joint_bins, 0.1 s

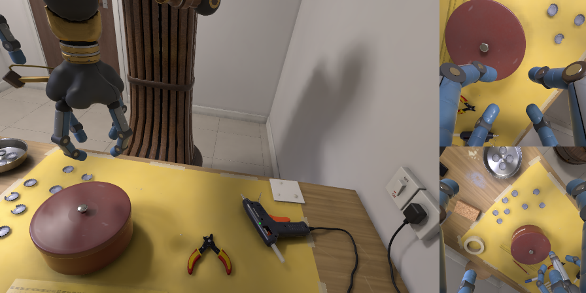R joints 28 107 -87 74 106 -97 -43, 790 -140 380, 0 0 -100, 0 100 0, 195, tips 0 -110 179, 109 0 179, 0 109 179, -109 0 179. L joints -44 96 93 72 -96 -88 44, 825 119 226, 1 -1 -100, -30 -95 0, 71, tips 0 45 179, 45 0 179, 0 -45 179, -45 0 179. Torso joints 252. Camera 1242 381 559, -82 1 -58, -8 99 13

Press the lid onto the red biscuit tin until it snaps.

128 128 128 128 128 128 128 255 128 128 128 128 128 128 128 128 128 128 128 128 126 129 127 132 128 127 126 92 128 128 128 128 128 128 128 128 128 128 128 128 128
